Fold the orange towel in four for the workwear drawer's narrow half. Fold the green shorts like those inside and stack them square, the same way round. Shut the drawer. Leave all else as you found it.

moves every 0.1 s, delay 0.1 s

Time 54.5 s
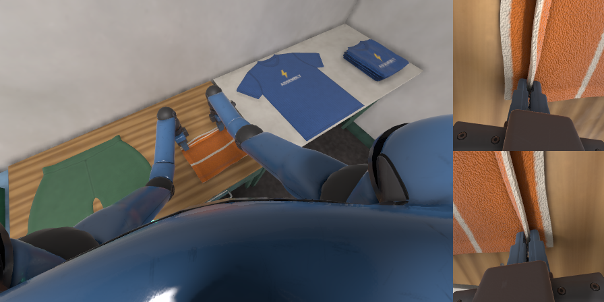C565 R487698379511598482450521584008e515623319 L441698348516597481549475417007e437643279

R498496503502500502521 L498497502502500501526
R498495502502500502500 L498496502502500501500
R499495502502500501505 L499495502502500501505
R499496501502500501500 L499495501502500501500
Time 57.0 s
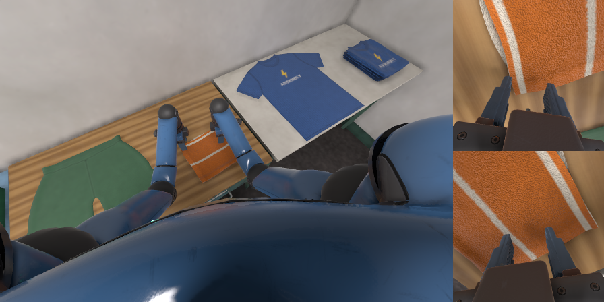C565 R487688357498600499489501599048e526645291 L440692350506599491511491401048e438645276

R497497475504515502500 L500498500502515501500
R496498476503515502500 L500499500502515500500
R495498477503515503500 L501499500503515500500
R494499478503515503500 L501499501503515500500
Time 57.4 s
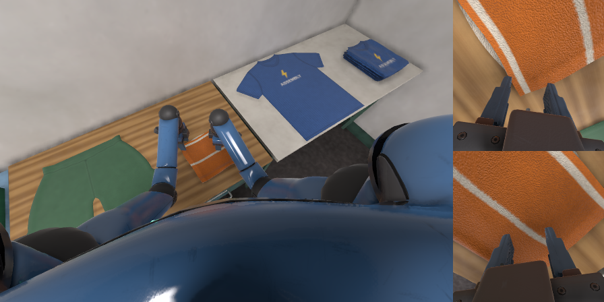C565 R485687347496600506512495599048e530649280 L440691350504600494488494401048e439645275

R493500478503515502500 L501500500502515500500
R492501478502516503500 L501501499502515500500
R491502478501516504500 L501501500501515501500
R491502478500515504500 L501501500501516501500
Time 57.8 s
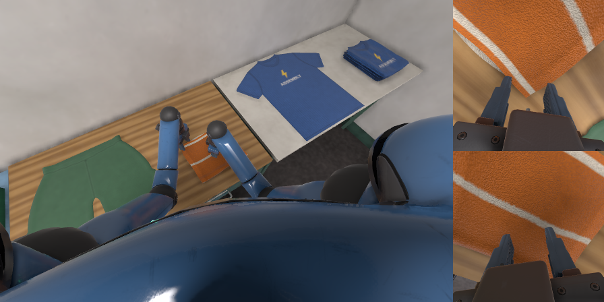C565 R482687337493599511536492593048e534652272 L441691350502600496465498406048e439646273

R491502479500515504500 L501501500501516500500
R490504479501515504500 L500502500501515500500
R488505479501515504500 L500502500501515500500
R487505479500515504500 L501503500501516500500
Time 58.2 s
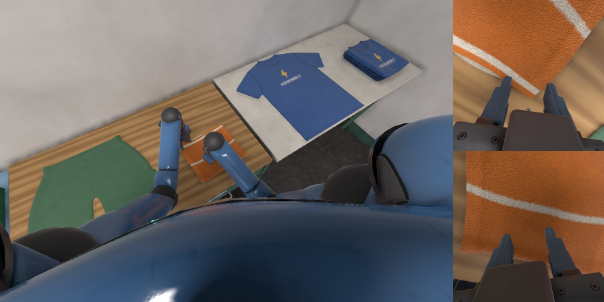C565 R477689327490598514556494582048e537653265 L441692350501600497444498417048e439646272

R487505480500516504500 L501504500501516500500
R487507480501516504500 L501504500501516500500
R485508481501515504500 L501504500502515500500
R486508483500514503500 L501505500502514500500
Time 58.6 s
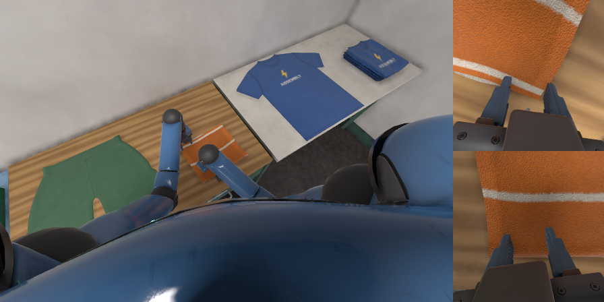C565 R471692319488598518575496566048e540653261 L441694350501600499425500434048e440646272

R488507486500512503500 L501504500501512500500
R490505490500509503500 L501503500500509500500
R494503493500506502500 L500502500500506500500
R497501497 L500501500
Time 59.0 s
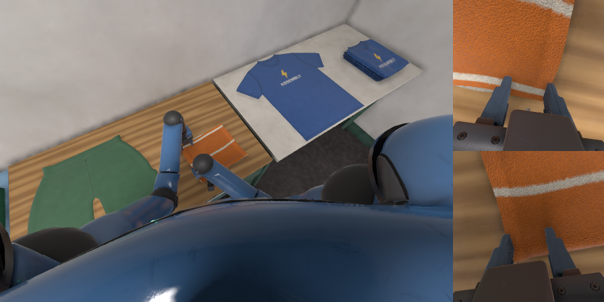C565 R467694313488597520585499553048e540653260 L442695350501600500415500447048e440647271

hold
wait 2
R500501500 L500501499
R500503500499500499500 L500502499
R500505500498500498500 L500504499
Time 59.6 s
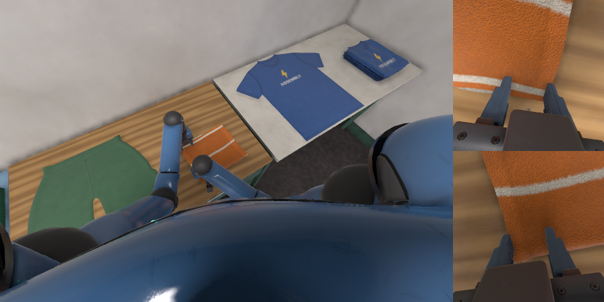C565 R466695313487597521585500552048e540653260 L442696350501600500415500448048e440647270

R500506500498500498500 L500506499
R501507500497500499500 L499507499
R501506500497500499500 L499506499500501501500
R500505499498500499500 L500504499
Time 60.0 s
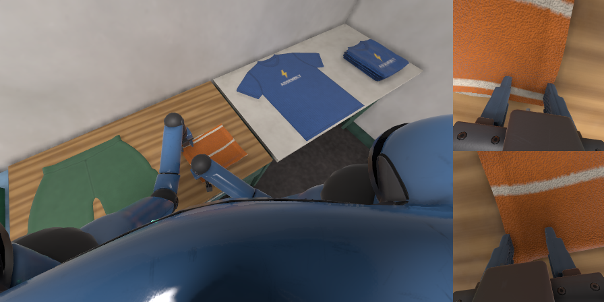C565 R466697313490598517585500552048e539653261 L441698349501600500415500448048e440647270

R500504499499500499500 L501503499
L500502500500500500497
R500500500500500500497
hold
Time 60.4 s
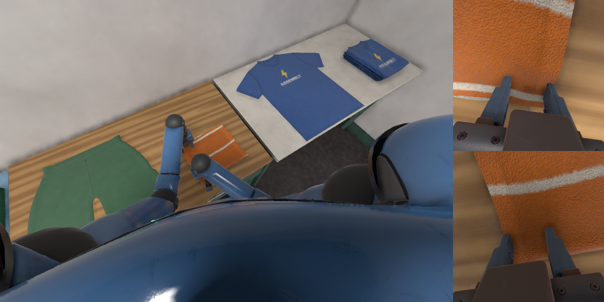C565 R466699313491598515585500552047e538653262 L441700349500600500414500449048e440647269

L500500500
hold
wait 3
R500501500 L500502500
R500502501500500500503 L500503500
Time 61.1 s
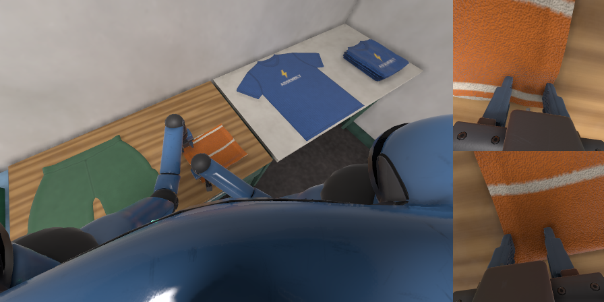C565 R466699313491598515585500552045e538653262 L441700349500600500414500449045e440647270

R500503501
L500502500
R500502500 L500503500
R500502500500500500491 L500503500500500500490
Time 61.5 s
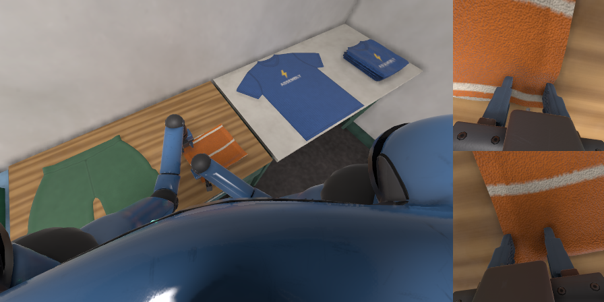C565 R466700313491598515585500552045e538653262 L441700349500600500414500449045e440647270

R500502500500500500490 L500502500500500500490
L500502500500500500490
hold
hold
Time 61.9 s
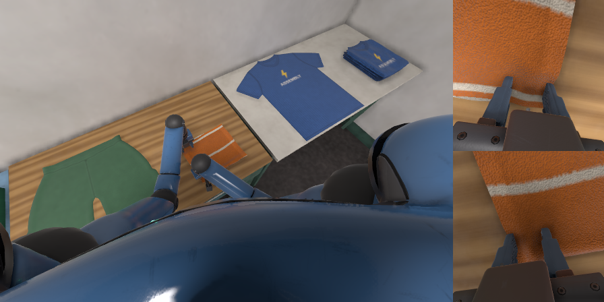C565 R466700313491598515585500552036e538653262 L441700349500600500414500449045e440647270

hold
R500502501500500500490 L499503499500500500492
R500502501500500500490
R500501500500500500490
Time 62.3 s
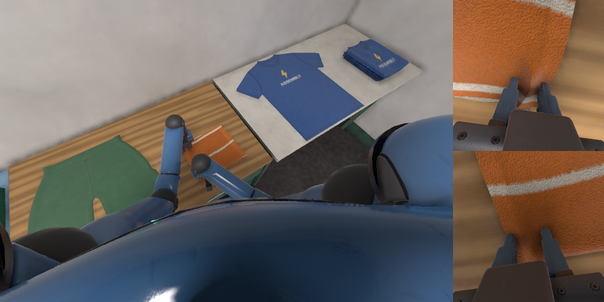C565 R466700313491598515585500552037e538653262 L441700349500600501414500449029e440647269

hold
R500502501
hold
R500502500499500500503
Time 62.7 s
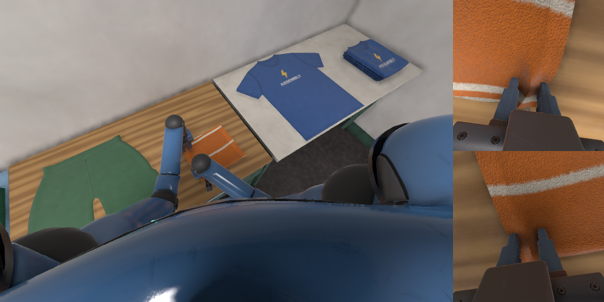C565 R466700313491598515585500552028e538653262 L441700349500600501414500449029e440648269

L500503500
R500502500500500499490 L500503500499500500492
R500502500500500499490
R500502500500500500490
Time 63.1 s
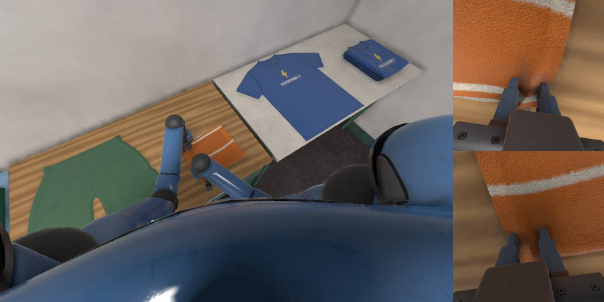C565 R466700313491598515585500552031e538653262 L441700349500600500414500449029e440647270

hold
hold
hold
R500502500500500500490 L499503500500500500490
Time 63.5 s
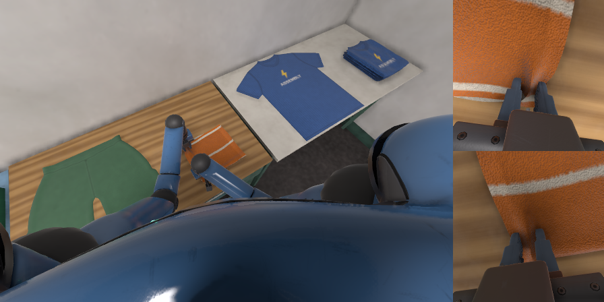C565 R466700313491598515585500552022e538653262 L441700349500600500414500449022e440647270

R500502500500500500490 L499503500500500500490
R500502501500500500490
R500500500 L500500500
hold
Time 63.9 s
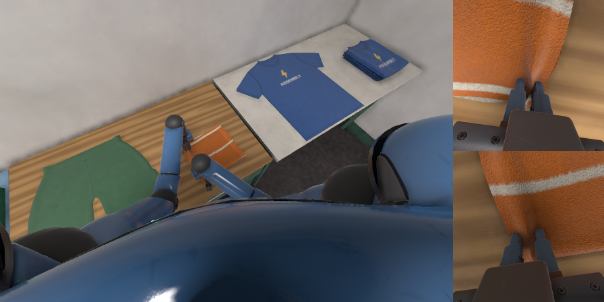C565 R466700313491598515585500552018e538653262 L441700350500600501414500449013e440647270

hold
L500501500500500500503
hold
R500501501500500500503
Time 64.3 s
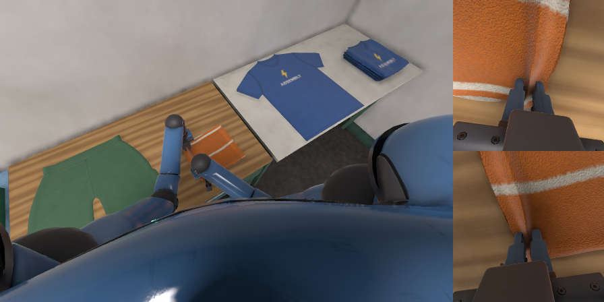C565 R466700313491598515585500552012e538653262 L441700349500600500414500449015e440647269

R500501501500500500494 L500502500500500500508
R500501500500500500494
R500502500500500500494 L500501500500500500509
hold
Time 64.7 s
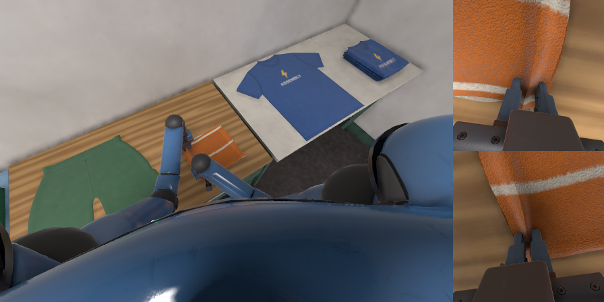C565 R466700313491598515585500552011e538653262 L441700349500600501414500449029e440647269

L500501500500500500508
hold
L500501501500500500507
R500501500500500500490
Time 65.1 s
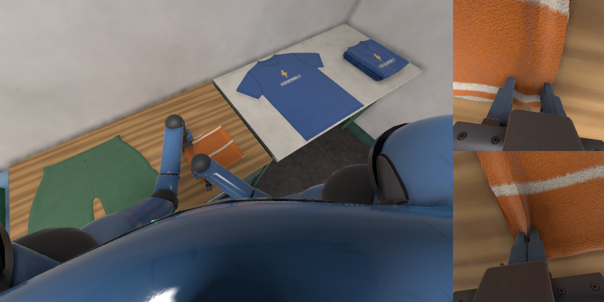C565 R466700313491598515585500552006e538653262 L441700349500600501414500449045e440647269

L500501500
hold
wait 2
R500501500500500499510 L500500500
R500500500500500499515 L500499500500500499500
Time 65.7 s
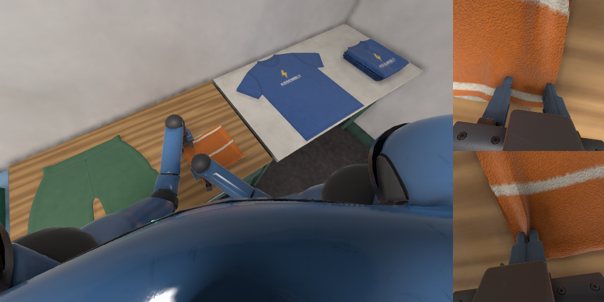C565 R466700313491598515585500552005e538653262 L441700349500600501414500449045e440647269

R500498500500500499500 L499497500
R500497500500500498532 L499495500500500498503
R499496499500500497500 L499494500501500498500
R499496498500500497525 L498494499501500498500
